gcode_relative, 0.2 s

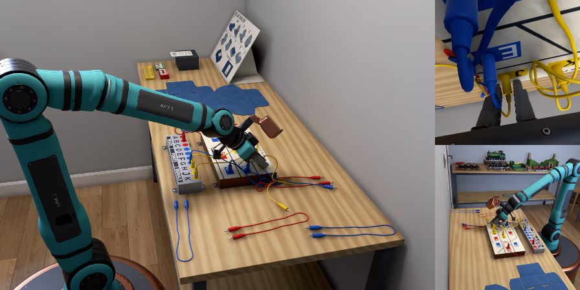R 653 -11 863, 68 -15 -72, 21 98 0, 18. Camera 20 -981 1604, 37 78 -51, 90 -43 1

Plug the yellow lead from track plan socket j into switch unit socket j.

G91 G1 X-1.7 Y0.1 Z0.9 A0.0 B0.0 C0.0 S25.7
